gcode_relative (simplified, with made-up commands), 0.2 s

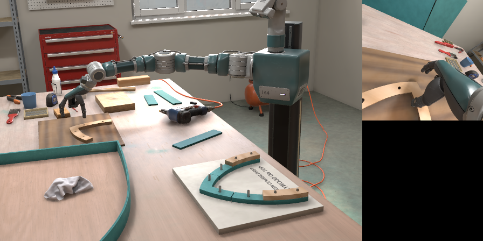R 520 -765 84, 14 2 -99, 38 -92 3, 83, tips 15 -3 124, 24 93 125, 7 97 125, -10 41 66, -21 39 60. Base. Camera 1848 657 684, -80 -51 -32, -53 85 -4

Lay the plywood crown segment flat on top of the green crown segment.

G91 G1 X1.9 Y-0.1 Z-22.9 A0.1 B-0.7 C-2.6 S63.2
M100 (thumb) 0.2 9.2 0.0
M100 (index) 0.0 -2.1 -0.4
M100 (middle) 0.0 -9.1 -0.5
